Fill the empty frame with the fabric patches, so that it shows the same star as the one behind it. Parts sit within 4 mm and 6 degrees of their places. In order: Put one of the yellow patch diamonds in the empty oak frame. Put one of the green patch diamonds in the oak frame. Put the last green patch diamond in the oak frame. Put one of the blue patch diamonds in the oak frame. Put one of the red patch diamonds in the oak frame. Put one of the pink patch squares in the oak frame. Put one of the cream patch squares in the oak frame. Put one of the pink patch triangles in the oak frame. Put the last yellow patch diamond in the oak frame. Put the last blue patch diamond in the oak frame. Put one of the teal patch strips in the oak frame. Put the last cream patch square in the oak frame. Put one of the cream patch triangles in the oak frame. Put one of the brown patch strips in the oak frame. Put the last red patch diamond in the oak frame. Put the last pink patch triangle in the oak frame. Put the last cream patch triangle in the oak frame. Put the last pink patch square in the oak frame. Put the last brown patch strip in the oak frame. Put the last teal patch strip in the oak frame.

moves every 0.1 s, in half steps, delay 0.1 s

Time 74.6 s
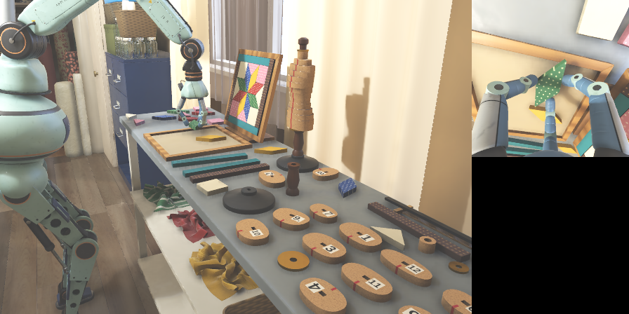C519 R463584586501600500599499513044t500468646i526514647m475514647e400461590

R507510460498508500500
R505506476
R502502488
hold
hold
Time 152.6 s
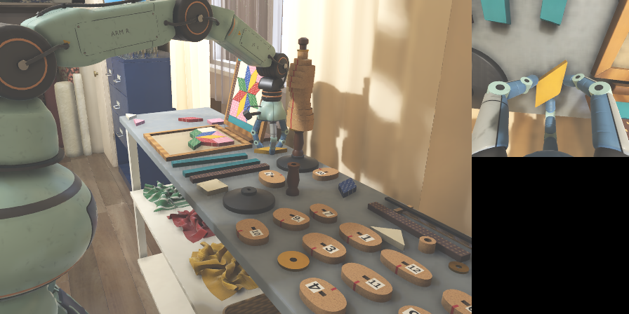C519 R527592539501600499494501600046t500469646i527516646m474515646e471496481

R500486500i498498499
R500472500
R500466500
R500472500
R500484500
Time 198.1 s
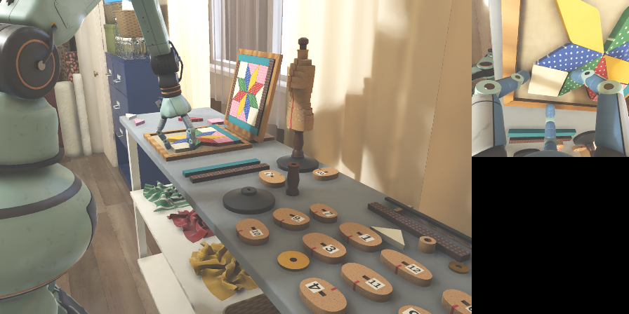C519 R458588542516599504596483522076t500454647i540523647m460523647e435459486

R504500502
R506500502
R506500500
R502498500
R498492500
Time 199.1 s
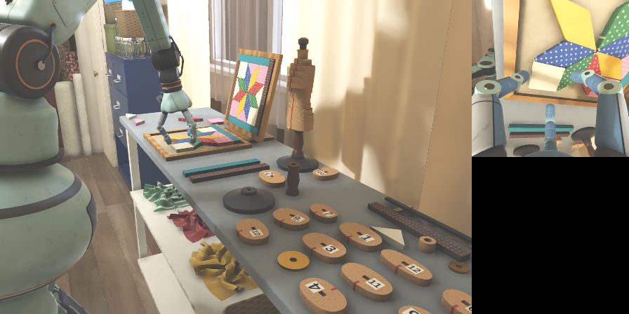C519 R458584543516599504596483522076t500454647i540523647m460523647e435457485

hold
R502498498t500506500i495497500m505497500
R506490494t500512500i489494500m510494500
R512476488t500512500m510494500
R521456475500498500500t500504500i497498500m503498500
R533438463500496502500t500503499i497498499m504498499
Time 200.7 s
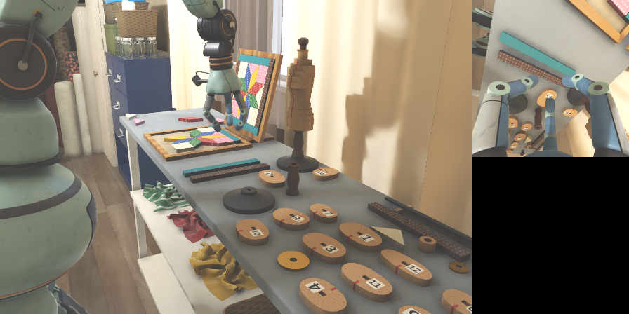C519 R497563498510599505589489544045t500470647i526515647m474515646e448438454

R577500413498484502500
R577502415496484502500
R579502413496484502500
R579500413498484502500
R579500413498484502500
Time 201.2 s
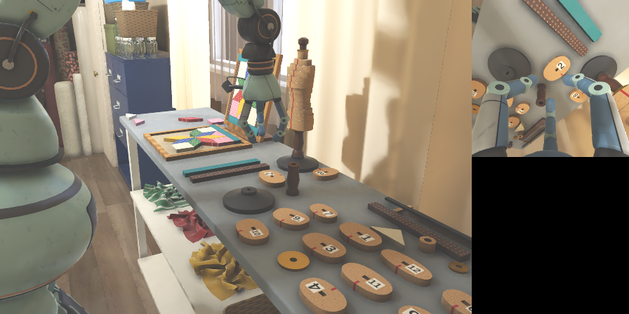C519 R519564474506600505582492557047t500469646i527516647m473516647e458440444

R579500411496484502500
R579500411496484500500
R577500415498484500500
R579500413496484502500
R579502413496484502500
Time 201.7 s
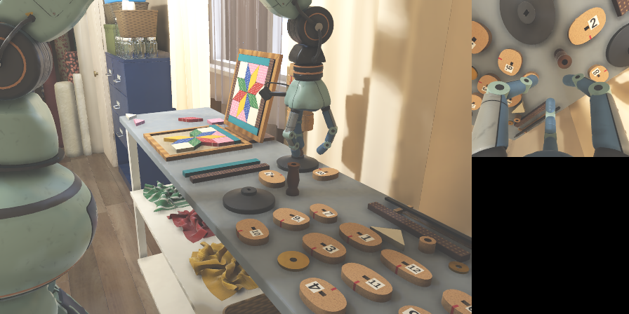C519 R540564449503600503572495569047t500469646i527516647m473516647e470447434

R581504411496484500500
R579508411496486500500
R575524417498486500500
R571540421498486500500
R562556432498490500500
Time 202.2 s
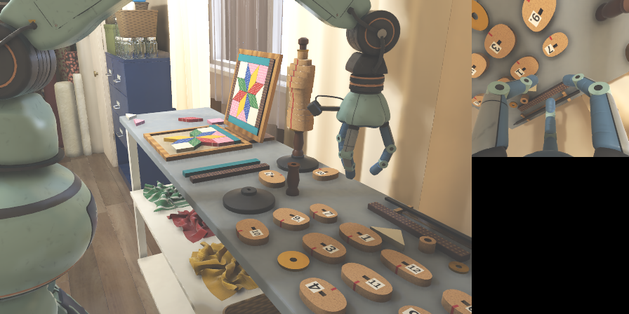C519 R562567425501600501561499579047t500469646i527516647m473516647e484461424

R552566442498494500500
R538564457498496498500
R527554471
R517538481
R510524490
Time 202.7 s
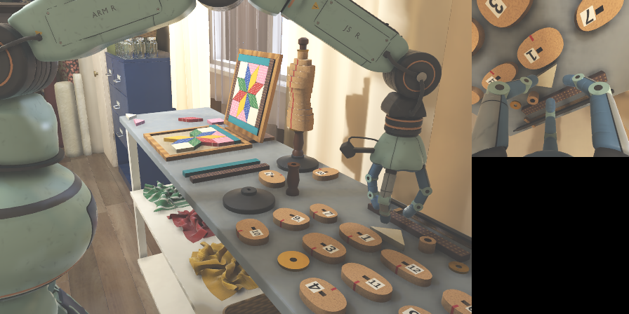C519 R573583412500600500557500582047t500469646i527516647m473516647e494481416

R506510496
R502502500
hold
hold
R500508498
R500516498
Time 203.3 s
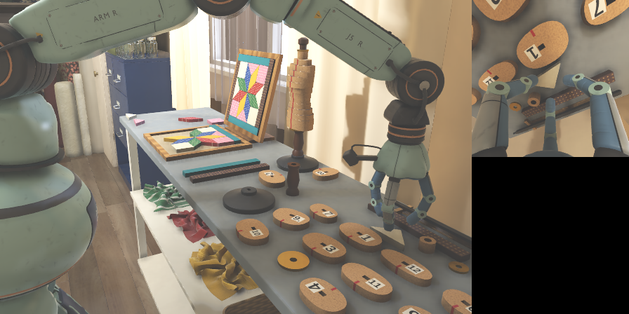C519 R574585411501600500557500582047t500469646i527516647m473516647e495484416

R502524498
R502530498
R500524500
R498516500i498499499m501499499
R498506500t500502500i496498499m503498499
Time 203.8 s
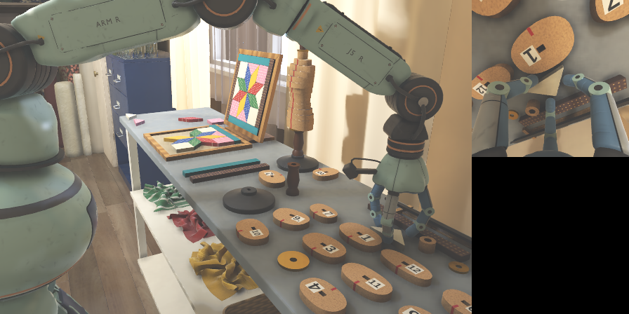C519 R574591411501600500557500582047t500469646i527516647m473516647e497489415

R496502500t500500501i499499500m501499500
Rt500502499i497498499m503498499
Rt500501500i501500500m499500500
Rm500500501
Rt500501500i499499500m501500500
Rt500502500i497499500m502499500
Rt500501500i499500500
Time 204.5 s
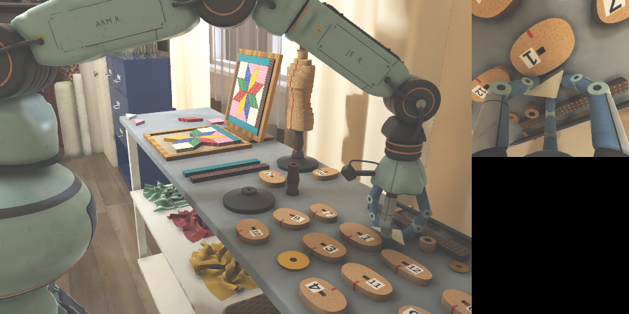C519 R574592411501600500557500582041t500471646i524514646m475514646e496488415

Rt500502499i498499499m503498499
Rt500501500i499499500m501499500
Rt500502500i498499500m502499500
R500492502
R500476502i498499500
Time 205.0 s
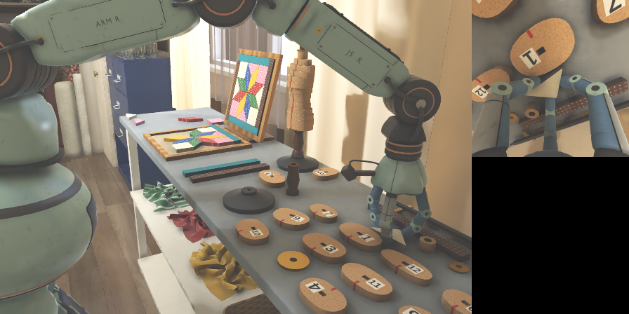C519 R574592411501600500557500582037t500473646i522513646m478513646e496488415

R500468500t500502499m502499499
R500470498i498498499m502498499
R500480500
R498490500
Rt500502500
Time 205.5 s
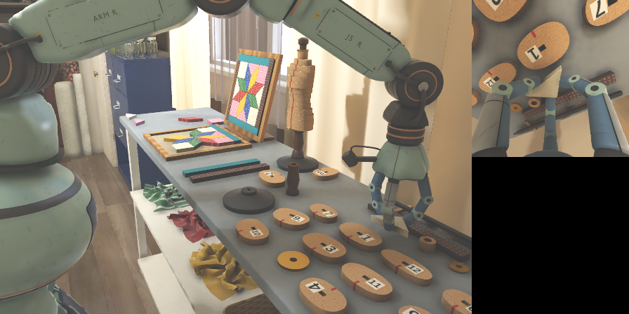C519 R574585411501600500557500582035t500474646i522512646m478513646e495484415

R500500500i498499500
hold
R498494504
R494482508
R485462521500498500500
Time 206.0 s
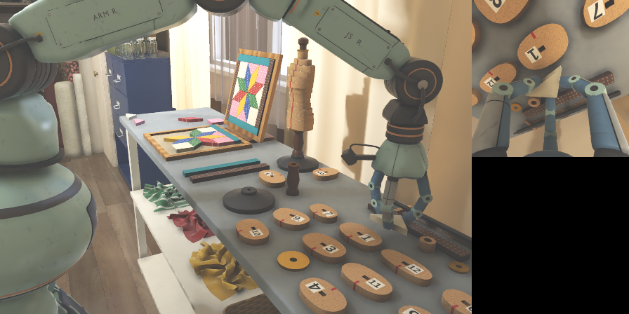C519 R573584411501600500557500582035t500474647i522512646m478513646e495483416

R473442537500494500500
R460428553500488500500
R448430568500482502500
R439442584500476502500
R431462593500472502500
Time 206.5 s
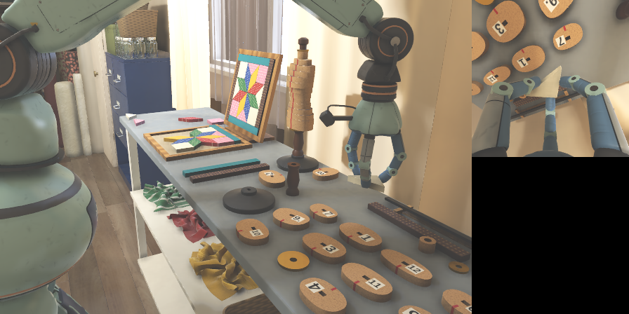C519 R563568425501600500548500588035t500474647i522512646m478513646e487466422

R425478597500468502500
R426492599500468502500
R428498599500468500500
R429500597500468500500
R426500599500468502500
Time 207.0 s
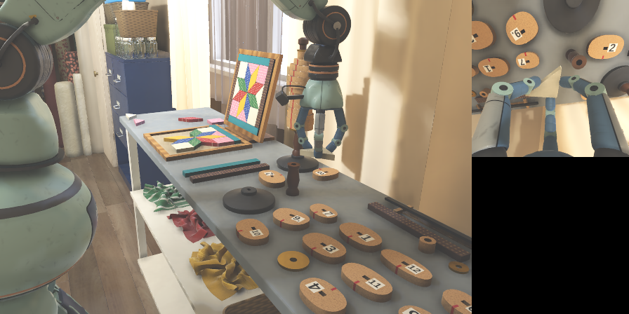C519 R543563452502600499520500598035t500474647i522512646m478513646e474452434

R426500599500468502500
R428500599502468502500
R426500599502468502500
R426500599500468500500
R427500597500468500500
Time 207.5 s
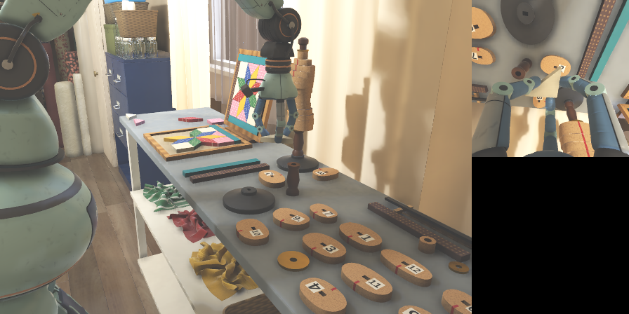C519 R523564480501600500489500599035t500474647i522512646m478513646e464446446

R428500599502468502500
R428500599502468502500
R426500599500468502500
R427500597500468502500
R426502599502468500500
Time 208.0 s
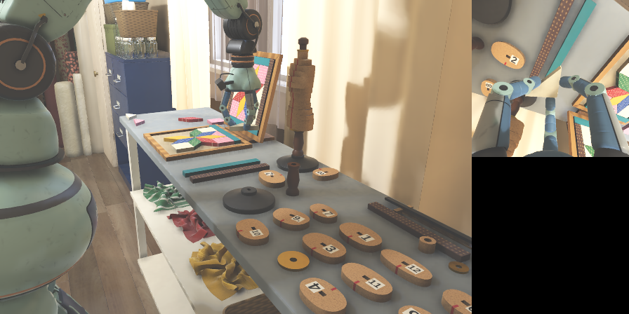C519 R502564507501600499459501591035t500474647i522512646m478513646e456446458

R429502597502468500500
R427512597500468500500
R431530593500470502500
R437548584502474502500
R445564574502480500500
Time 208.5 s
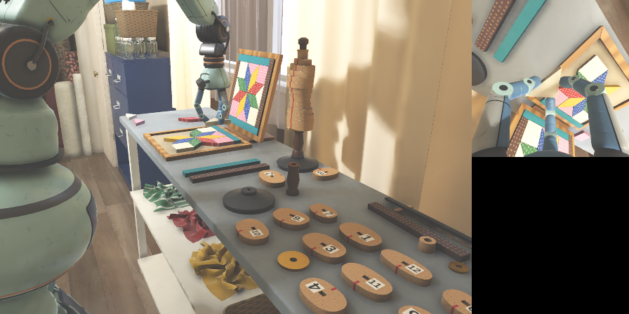C519 R483568534500600499434501575035t500474647i522512646m478513646e448452473

R456570560502486500500
R469564541
R481550527502498500500
R489530516
R494516506
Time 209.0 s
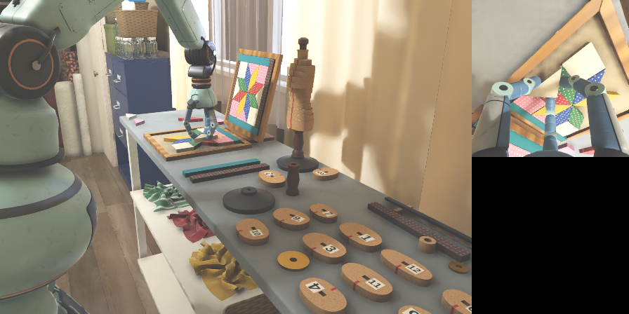C519 R473584547501600500428501569035t500474647i522512646m478513646e446465485

R498506502
hold
hold
R502502500
R504506498500498500500
R504508498
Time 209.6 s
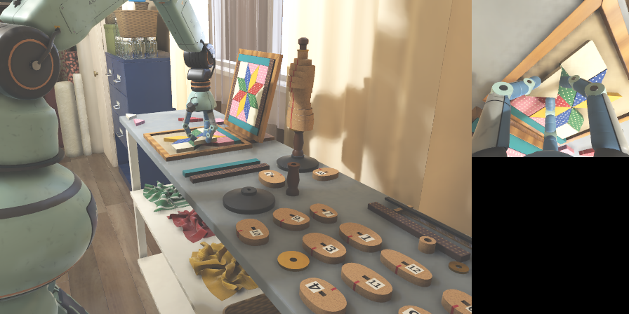C519 R473586547501600500427500569035t500474647i522512646m478513646e446467487

R502508500
hold
R498502502
hold
R498502502i498500499m501499500
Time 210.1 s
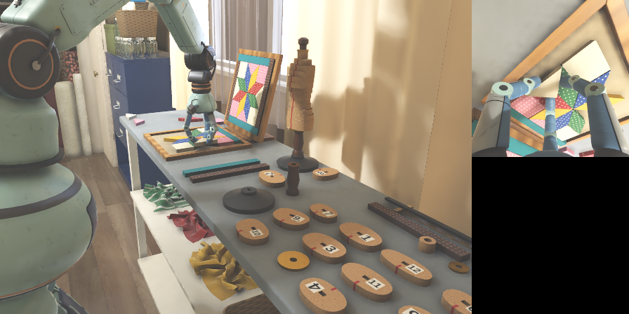C519 R473587547501600500427500568035t500474647i522512646m478513646e446468487

Rt500501500i499500500
Rt500499500i501500500m499501500
Rt500496500i503501500m497502500
Rt500495500i504502500m496502500
Rt500497500i504502500
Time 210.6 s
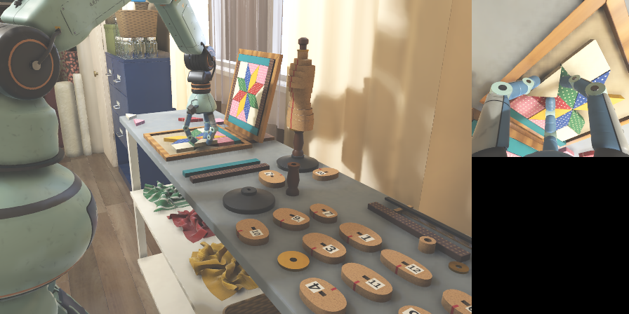C519 R473587548501600500427500568039t500471647i523513646m476514646e446468487

Ri503502500
Ri502501500
Rm499501500
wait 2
R500486496
R500470490t500504500i496498500m504498500
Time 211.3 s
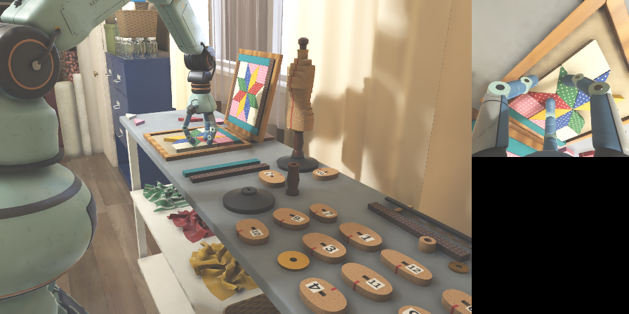C519 R473587547501600500427500568046t500469647i527515647m473516646e446468487

R501446474t500503499i497498499m503498499
R504426454500498500500t500503500i497498500m503498500
R516420435500494500500t500502499i497498499m502498499
R529426421498490500500t500501501i499500501m501499501
R551446412498486500500t500502500i498499500m502499500
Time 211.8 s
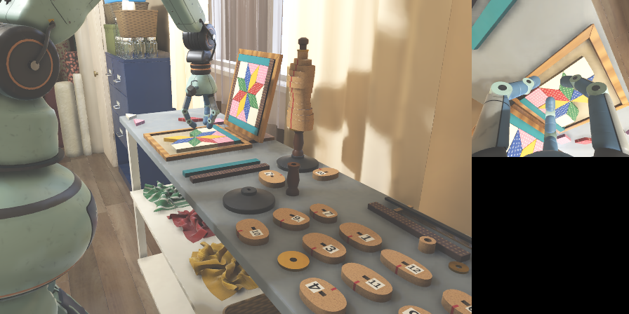C519 R475570536501600501425500566038t500473646i523513646m477513646e445454477

R569468407500484502500t500499500i501500500m499501500
R581486407500484502500t500499500m500501500
R585496411498484500500t500499500m499500500
R583500413498484500500
R585500413498482498500t500501500
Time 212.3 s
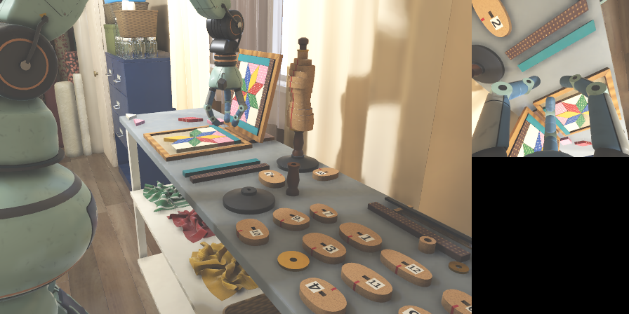C519 R496564510500600501416500554038t500473646i523513646m477514646e451445461

R585500413498482498500
R587500411500482500500
R587500411500484500500
R585500413498484498500
R585500411498482498500
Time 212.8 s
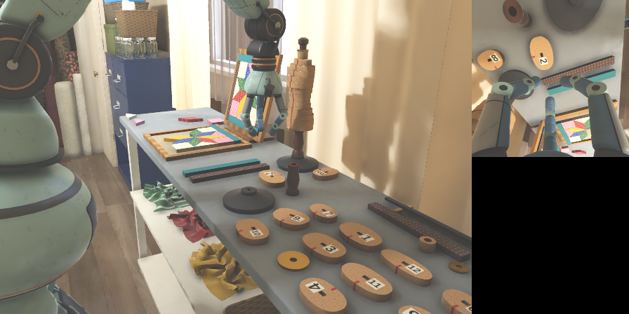C519 R519563486500600501408500540038t500474646i523513646m476513646e461446450

R587500411500482498500
R585500413500484498500
R585502413500484498500
R587504415500484498500
R587510417498484500500
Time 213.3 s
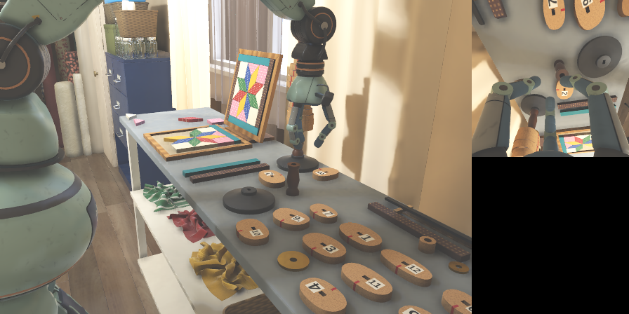C519 R543564461500600501403500524038t500474646i523513646m476513646e472452440

R589526423498482500500
R590542433500484498500
R586558449500488498500
R579568463500490498500
R563566476
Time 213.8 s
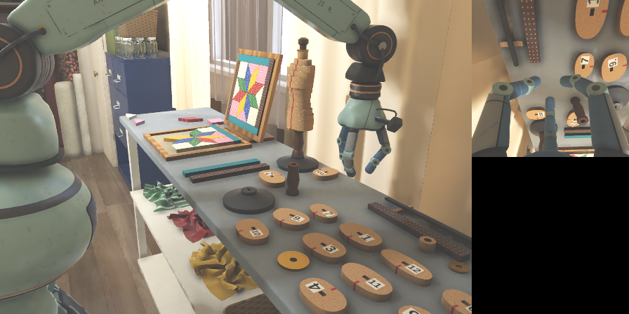C519 R567574442500600500401500510038t500474646i524513646m476513646e488470432

R548556486500498498500
R532538493
R518522497
R508510500
hold
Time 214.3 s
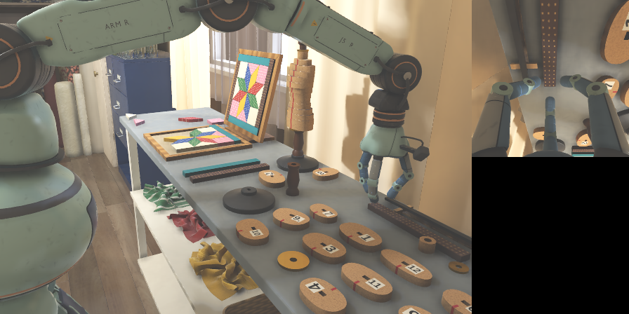C519 R576585439500600500400500508038t500474646i524513646m476513646e496490429

hold
R500508500
R500516500
R500526500
R500530500i500501500
R500524500t500504499i496498499m505498499
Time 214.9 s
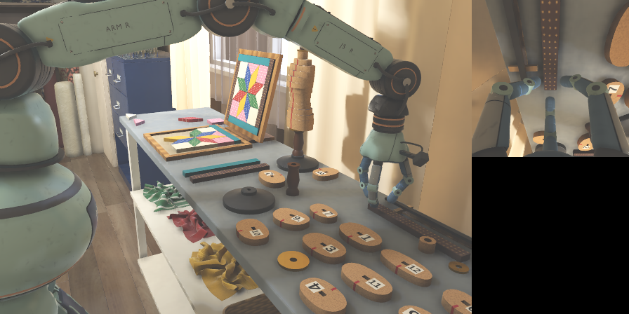C519 R577589439500600500400500508038t500474646i524513646m476513646e496493429

R500514500t500502500i498499500m502499500
R500506500t500504498i495497498m505497498
R500502500t500500501i500500501m500500501
Rt500503499i497498499m504498499
Rt500506498i492496497m508495497
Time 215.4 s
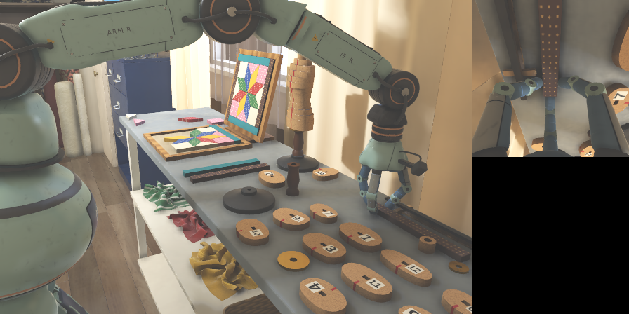C519 R577592439500600500400500508031t500477646i520512646m480511646e497495429

Rt500512495i485492493m515491493
Ri486492493m514492493
R500498500t500511496i487493494
R500490500t500510496
R500480500
R500466500i488492494
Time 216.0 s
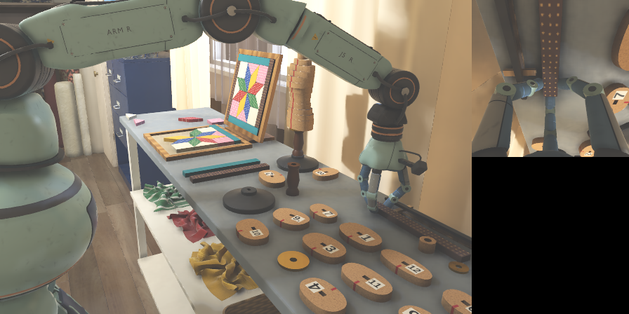C519 R577591439501600500400501508024t500480645i518510645m483510645e497495429

R500460500
R500466500
R498480500
R500490500
hold
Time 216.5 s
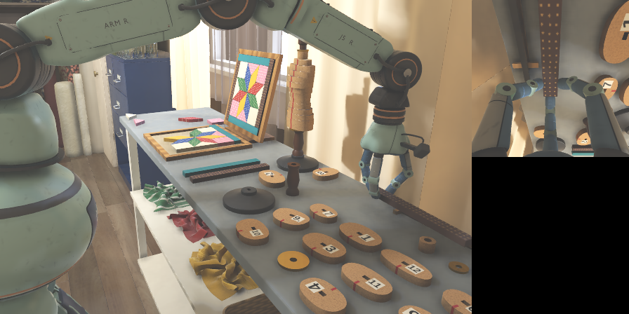C519 R576583439501600500400501509024t500480645i518510645m483510645e496489429

hold
R490492500
R474482501
R452468502498504500500
R432454504498508500500
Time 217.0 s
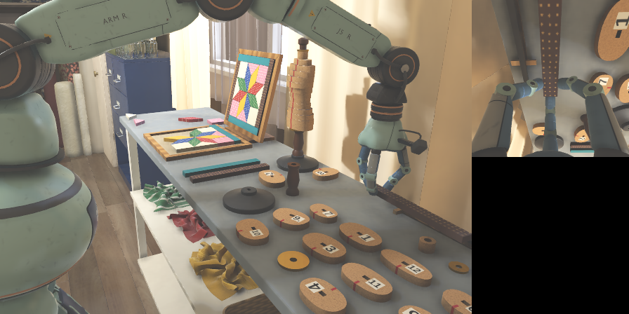C519 R574581439501600500400501508024t500480645i518510645m483510645e494484429

R414442511500516500500
R405440521500526500500
R403450540498534502500
R406462557498538502500
R417476575500538502500
